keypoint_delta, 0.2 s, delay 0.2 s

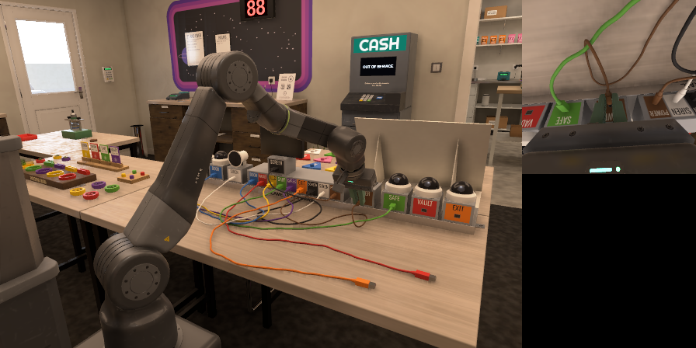R 282 395 993, 28 87 41, -82 0 57, 10. Base. Camera 453, -1 29 96, 100 3 0

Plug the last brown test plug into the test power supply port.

R505500509493500505509500493 B500500500
